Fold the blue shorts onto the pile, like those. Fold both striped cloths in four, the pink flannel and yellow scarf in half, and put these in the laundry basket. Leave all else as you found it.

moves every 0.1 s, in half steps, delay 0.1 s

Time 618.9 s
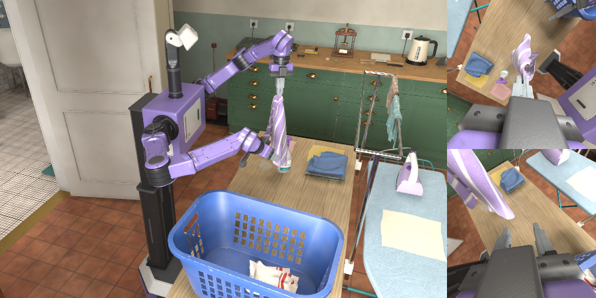C531 R549708581557565550567499425048e442685519 L560660628501600493401500489002e524645697

R466482568516508483500
R469484572515510483500
R471486573515512483493
R475488572515512483500e496508498
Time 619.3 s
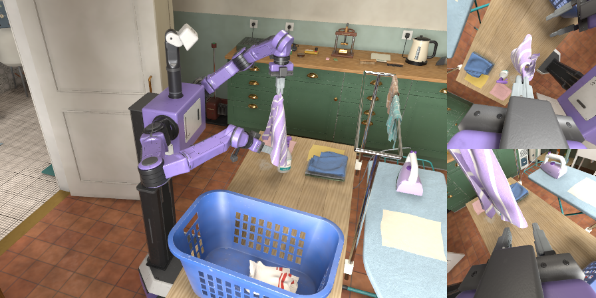C531 R543705594567553552561500421038e438685518 L560660628501600493401500489002e524645697

R480490568513512482500
R485494561513512482500
R488494559512512484497
R491496553511512485500
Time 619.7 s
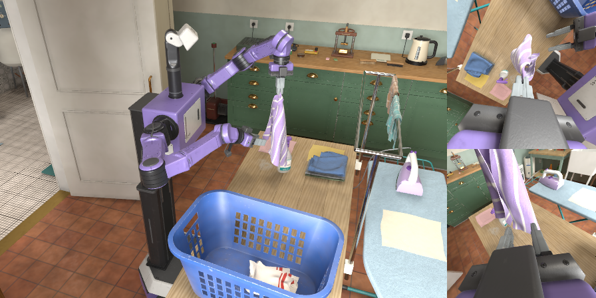C531 R540704606576541550555500416035e440686518 L560660628501600493401500489002e524645697

R494496546509510486500
R497496530
R499496513
R499498502501502498500
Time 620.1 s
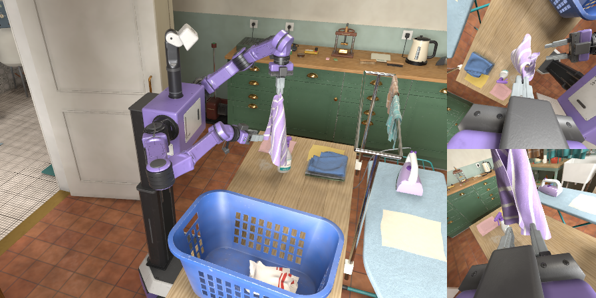C531 R539703613581535548551500414035e444688519 L560660628501600493401500489002e524645697

hold
hold
hold
hold
R508504506
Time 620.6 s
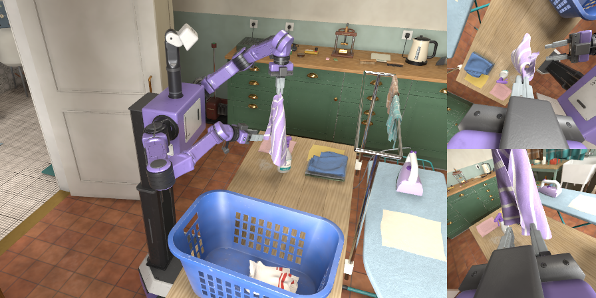C531 R539703613581534547550500414035e444688519 L560660628501600493401500489002e524645697

R517508510
R524510515
R527512517
R527512517
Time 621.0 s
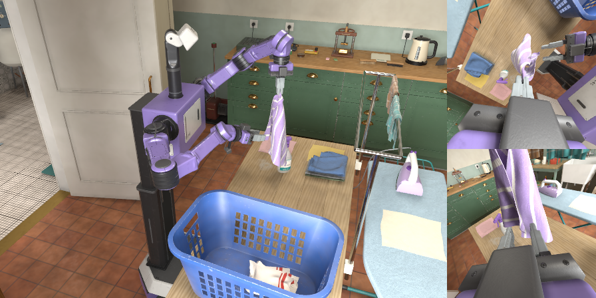C531 R543705615581534547550500414035e450689520 L560660628501600493401500489002e524645697

R526510516500500500496
R522508515
R517508510500500500490
R512506508
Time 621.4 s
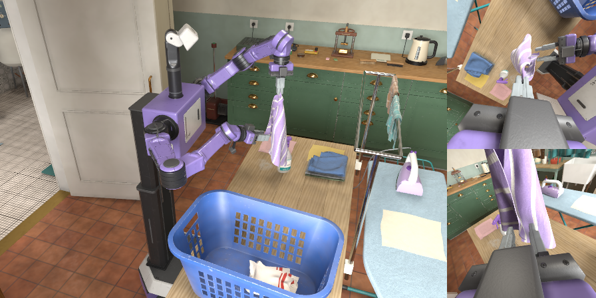C531 R547707617581534547551500414024e454689522 L560660628501600493401500489002e524645697

R507502503
R504500502
hold
hold
R500500500500500500486
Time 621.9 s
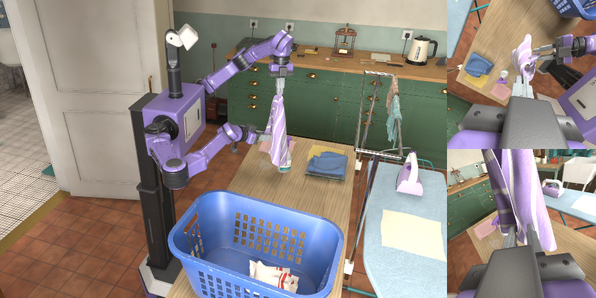C531 R548707618581534547550500414024e457690523 L560660628501600493401500489002e524645697

hold
hold
hold
R497500501500500500495
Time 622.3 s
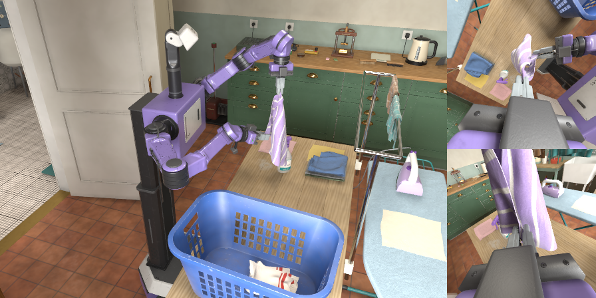C531 R549707618581534547550500414010e457690523 L560660628501600493401500489002e524645697

R497500501500500500495
hold
hold
hold
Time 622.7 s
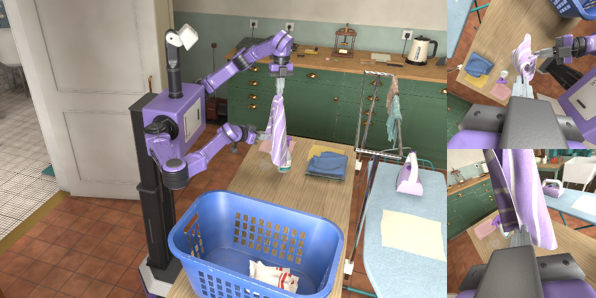C531 R548707618581534547550500414002e457690523 L560660628501600493401500489002e524645697

hold
hold
hold
hold
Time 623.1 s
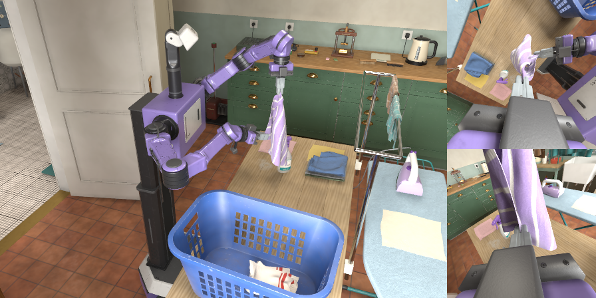C531 R548707618581534547550500414002e457690523 L560660628501600493401500489002e524645697

hold
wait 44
R499500497492494503500 L495504511500488500500
R495504496485488504500 L489510519502478501500
R494504495480484506500 L483514527502472501500
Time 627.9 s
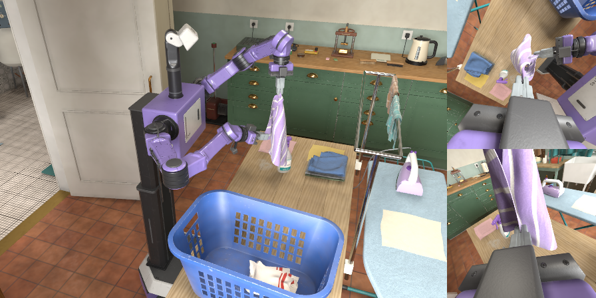C531 R548708618581535548551499414002e456689523 L560660628501600493401500487002e524645698

R493506497479482508500 L481516531502472501500
R494506495479482508500 L479518530501470503500
R494506495477482507500 L480520528501470503500
R494506493477482507500 L479522530501468503500
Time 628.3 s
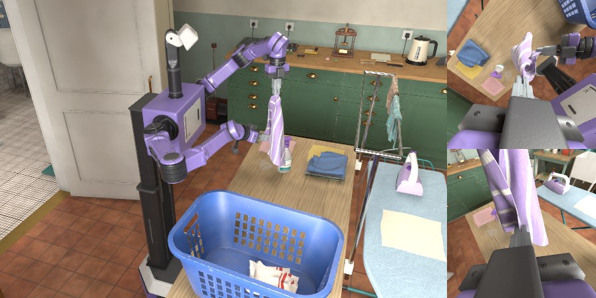C531 R547709617572546551562489422002e455681523 L556664634502600494406500467002e523643708

R494508493474480508500 L479524532502468501500e497502549
R493508492474480508500 L475528535500466500500
R492508494474480508500e513486510 L474532537501466503500
R492508494473480510500e514488509 L472538538501464503500
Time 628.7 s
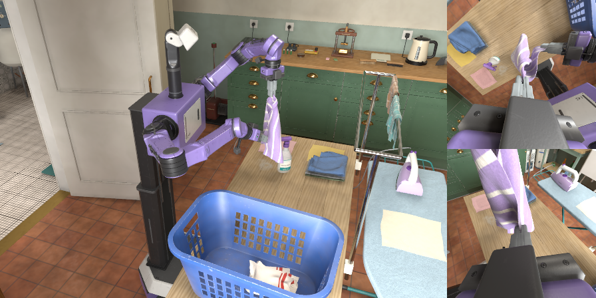C531 R546710615564558551572481433002e456677524 L552669640503600495415500448002e522643718

R492508494472478509500 L471540539501464503500
R492506494472478509500 L468546540501462503500
R492508494472478509500 L466548540501462503500
R492508494472478509500 L466552535501462503500
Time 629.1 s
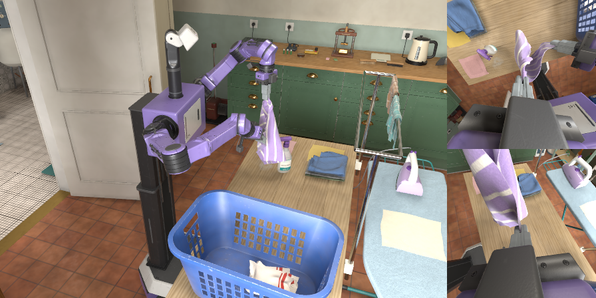C531 R544712614553570548581474448002e459674526 L546677648502600496430499429003e520644729

R491508491470478508500 L466552531502462501500
R491508491470478508500 L468556527502462501500e491512538
R491508491471478511500 L467558524501462503500e495514535
R493508492471478511500 L468560523501462503500e495514531
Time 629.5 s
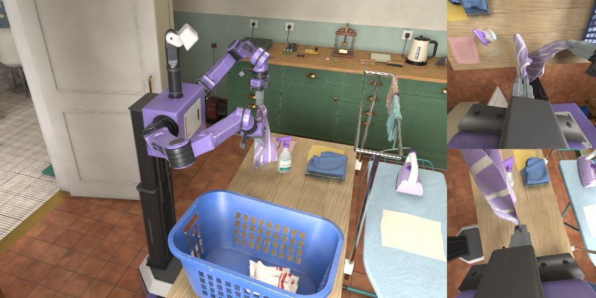C531 R542713613542581540589471465002e463671529 L540687653503600497449499414003e518646736

R494508493472478509500 L470560522501462503500e492512527
R493510492472480507500 L472558518501464503500e494510522
R493508492474480508500 L474554514501464503500e494508517
R493506492474480508500 L473552510502466501500e497504512
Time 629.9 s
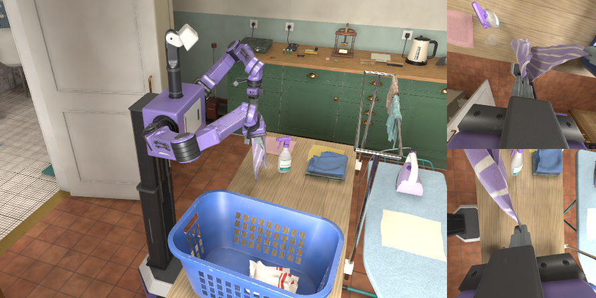C531 R541715611532590530594471483002e468667533 L534699657501600498472499404002e517648741

R493506492474480508500 L477550507502466501500
R492508494474482508500 L478546505500468500500
R494508495477482507500 L480542504499468502500
R494506495477482507500e522490523 L481540502499470502500
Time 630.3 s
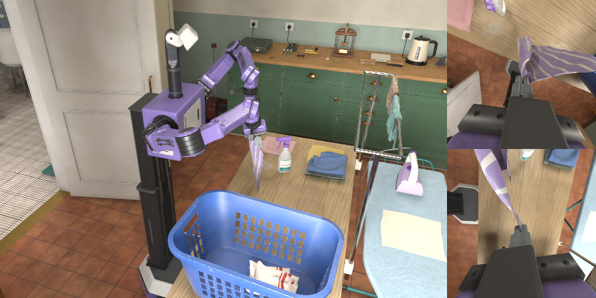C531 R540716610524595518597475500002e472664537 L530708658501600499493500400002e516648742

R494506493479484508500 L482540501502470501500
R494506495479484508500 L481538498502472501500
R494506493480484506500 L484534497502474501500
L488522497499482502500
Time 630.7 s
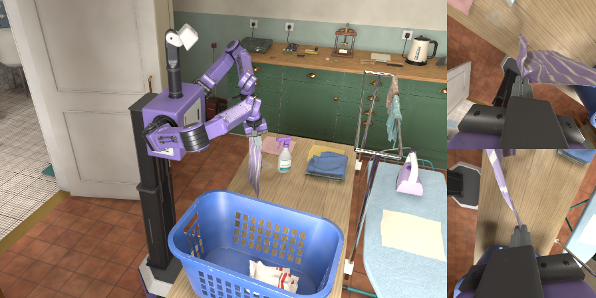C531 R539717609518598507597481514002e475662541 L527716659500600500512500401002e516647740

R496502498493496501500
hold
L500500500
hold
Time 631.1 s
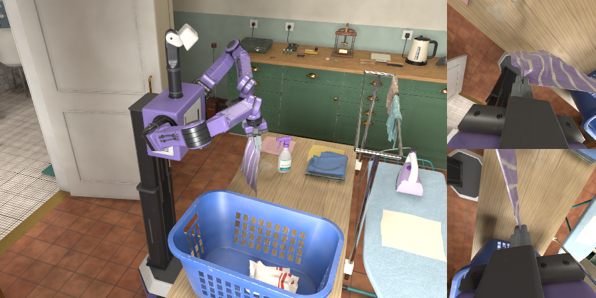C531 R538718609517598503597482518002e475661542 L526718658500600500518500402002e516647740

hold
hold
hold
hold
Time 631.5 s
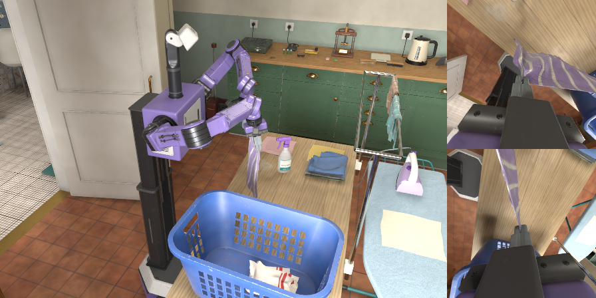C531 R538718608517598503597482518002e475661542 L526718658500600500518500402002e516647740

hold
hold
Re490468513
Re479436528
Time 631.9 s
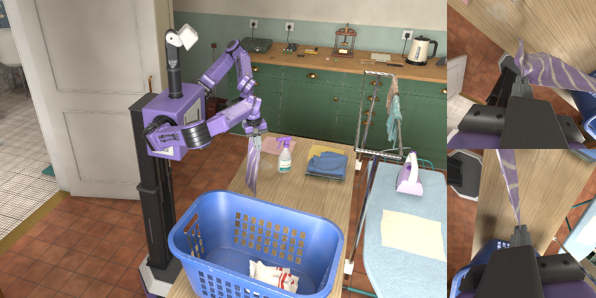C531 R538718608517598503597482518002e475660543 L526718658500600500518500402002e516647740

R499498502e470414541
Re468414549 Le504504502
Re467418557 L499500502
Re467424566
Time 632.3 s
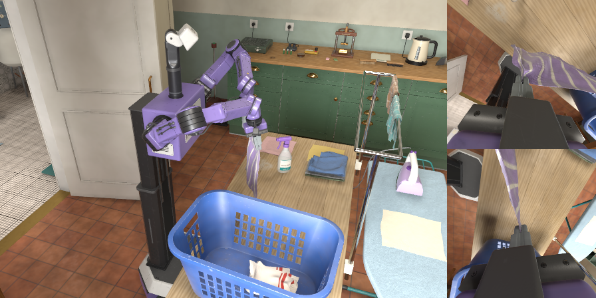C531 R538718609517598503597482518002e469644551 L526718658500600500518500402002e517648740

Re467430573
Re468436578
Re471446577
R501498498e482466553
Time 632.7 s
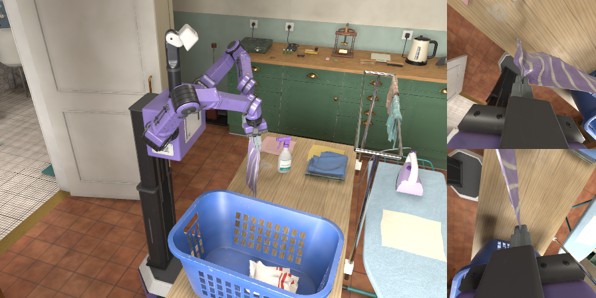C531 R538718609517598503597483518002e465634561 L526718658500600500518500402002e517648741

Re493486525
R501500498
hold
hold
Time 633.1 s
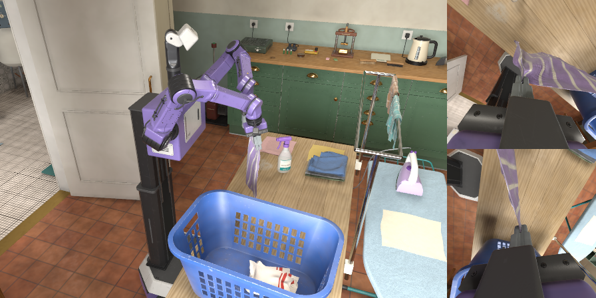C531 R538718608517598503597482517002e462630568 L526718658500600500518500402002e517648741

hold
hold
hold
hold
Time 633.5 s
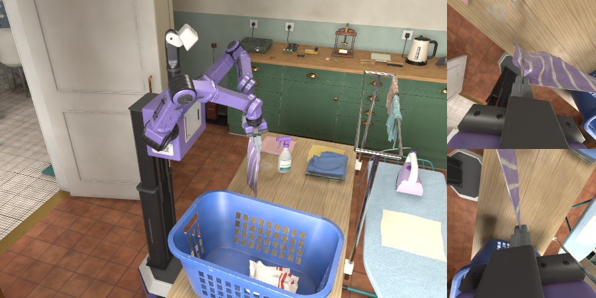C531 R538718609517598503597482517002e462630568 L526718658500600500518500402002e517648741

hold
hold
hold
hold
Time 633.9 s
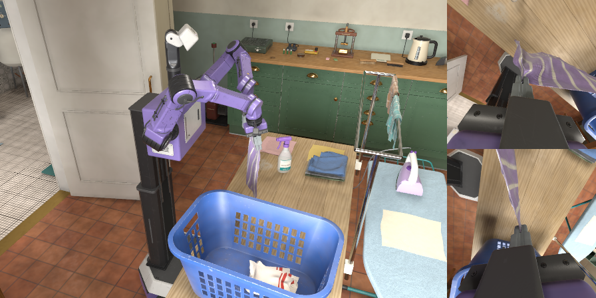C531 R538718608517598503597482517002e462630568 L526718658500600500518500402002e517648741

hold
hold
hold
hold
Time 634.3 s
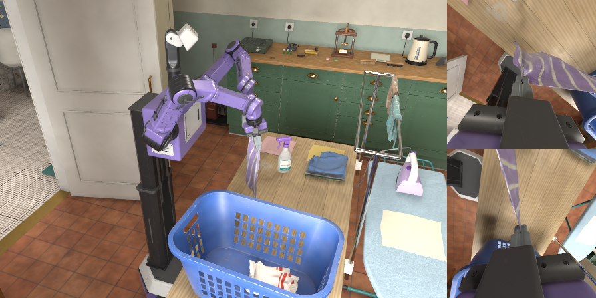C531 R538718608517598503597482518002e462630568 L526718658500600500518500402002e517648741

hold
hold
hold
hold
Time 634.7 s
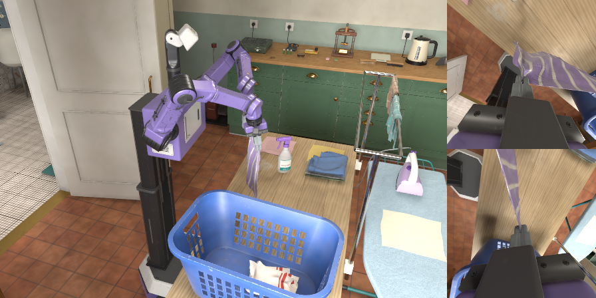C531 R538718608517598503597482518002e462630568 L526718658500600500518500402002e517648741

hold
hold
hold
R484516497 L484516497
R468532494 L468534494
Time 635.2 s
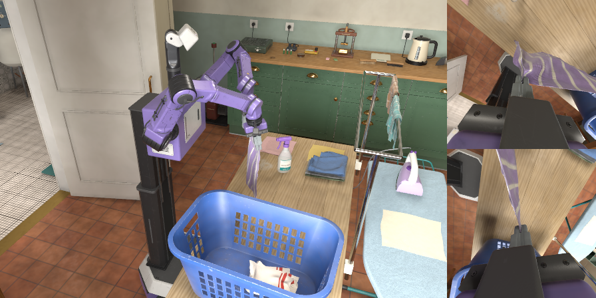C531 R538718608517598503597482518002e462630568 L526718658500600500518500402002e517648740

R463544494 L463544494
R469546495 L469544495
R486546498 L486546498e517512488
R500546500501500503500 L502548501e520518490
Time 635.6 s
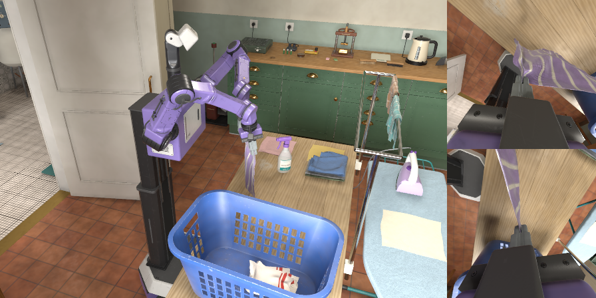C531 R533725607517598503597482518002e461630568 L520725657500600500518500402002e518648738

R521548503500500504500 L522548504e522524495
R539548507500500504500 L537548506e520526500
R549550509498500504500 L549548509e521530503
R552550511498500504500 L554548512e521534503
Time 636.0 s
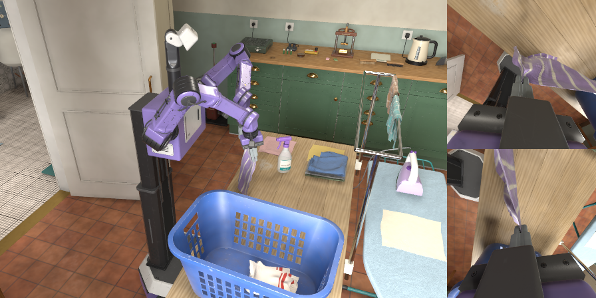C531 R537735608515599503597485517002e471634570 L524735658500600500518500402002e523653737

R555548510498498504500 L554548512e520532500
R555548510500498504500 L554548512e518530499
R553548509500500504500 L553548509e518530499
R553550509 L553548509e518534499
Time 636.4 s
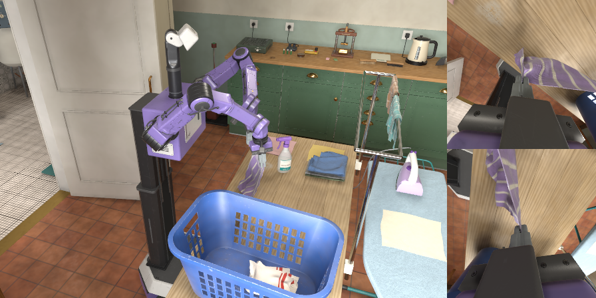C531 R547744610512599502598488518002e482643574 L534744660499600500518500402002e527659737

R555550510499500502500 L555548510
R554548512499500502500 L555548510
R554546512498500504500 L555546510
R553544509 L552546511
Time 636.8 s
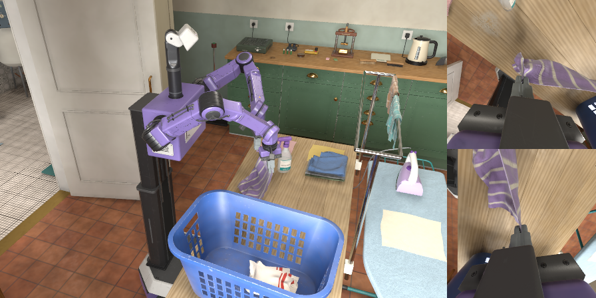C531 R557754612509600502598491518002e491654578 L544753662499600500518500402002e530665737

R551544508 L550544510
R549542507 L549542509
R547540508 L547540508e513530495
R545538508 L547538508
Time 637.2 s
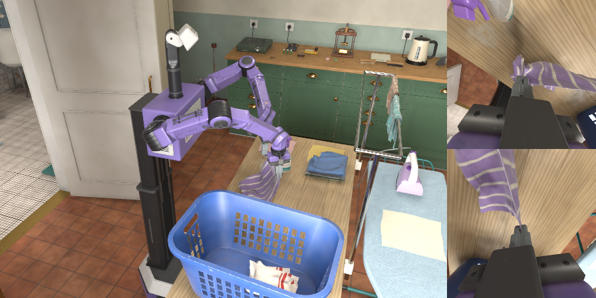C531 R567762614508600502598492518002e498666582 L554762664499600500518500402002e532669735

R542536508 L544536509
R542534508 L542534508
R541534508 L541534508
R539532507 L537532506
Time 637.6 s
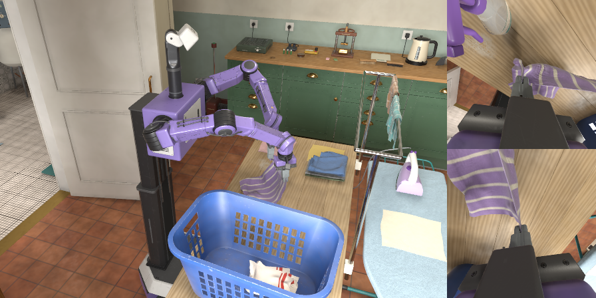C531 R574768615508600502598492518002e501674585 L561768665499600500518500402002e534673734

R525522503 L524520505
L511508501
R502500501
hold
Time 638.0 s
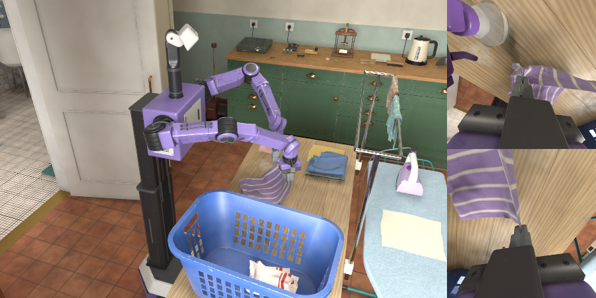C531 R579773616508600502598492518002e502683589 L567772666500600500518500402002e535676732

hold
L500500500
hold
hold
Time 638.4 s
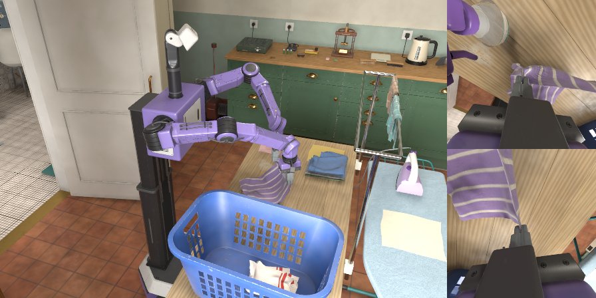C531 R579772616509600502598491518002e502683589 L566772666500600500518500402002e535676732

hold
Re503506495
Re502512486
Re501520474
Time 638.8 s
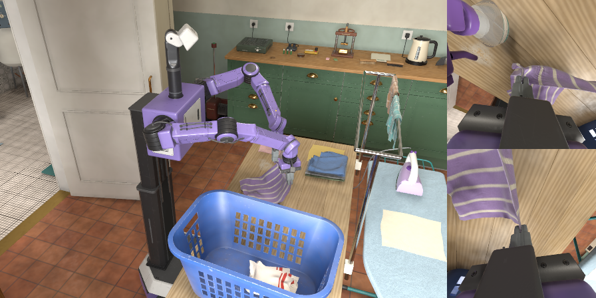C531 R579772616509600501598491518002e502684588 L566772666500600500518500402002e535676732

Re501522474
R490502498501502498500 L489500499
R472502498501504494500 L474502499e497498505
R459502499502506490500 L459504499e496500509
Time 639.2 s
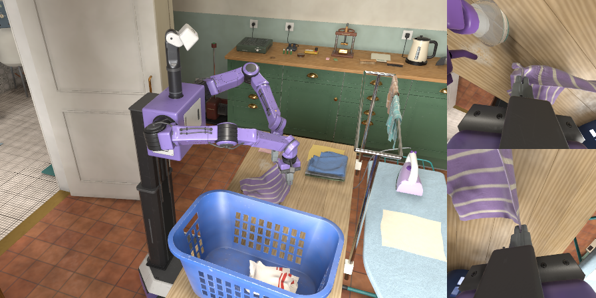C531 R578773616509600502598491517002e502686584 L566772666500600500518500402002e535675732

R450504499501506489500 L452506500e496500509
R446508497501506487500e485446466 L450508499e496498505
R444510496502506486500 L448510498e497496505
R442514497503508484500 L445512499e497498505
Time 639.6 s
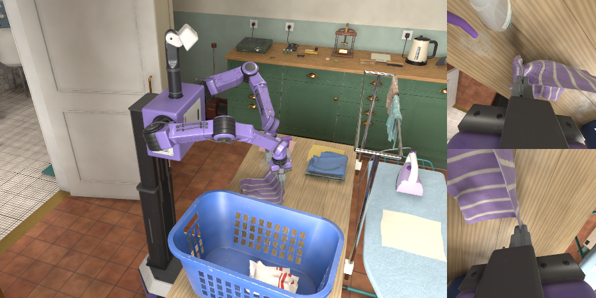C531 R568774616519598502597481513002e499673576 L556774665500600500518500402002e534675734

R438516500502508481500 L443516500e498500504
R436520499503508479500e481438531 L440520501e500502500
R436524499501508478500e484442559 L440526501e503506495
R443530500501508478500e487454580 L447530500e506508492
